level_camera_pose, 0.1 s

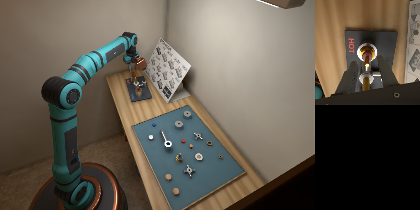R -176 702 1024, 0 100 0, 85 0 53, 38. Camera 825, 0 73 69, 100 0 0
R456676506500600500585500553038

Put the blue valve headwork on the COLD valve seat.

R461670495500600500574500567038
